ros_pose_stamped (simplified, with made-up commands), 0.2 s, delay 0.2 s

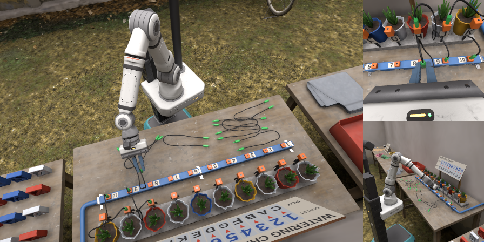R 461 -396 146, 66 -21 -72, -31 -95 0, 12. Base. Camera 802 -364 969, -45 26 -85, 56 83 -5
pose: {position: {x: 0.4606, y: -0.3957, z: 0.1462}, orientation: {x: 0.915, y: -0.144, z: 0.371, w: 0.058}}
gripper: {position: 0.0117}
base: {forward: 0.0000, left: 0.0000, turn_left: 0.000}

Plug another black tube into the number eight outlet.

pose: {position: {x: 0.5005, y: -0.3946, z: 0.0894}, orientation: {x: 0.914, y: -0.144, z: 0.374, w: 0.058}}
gripper: {position: 0.0000}
base: {forward: 0.0002, left: 0.0000, turn_left: 0.000}
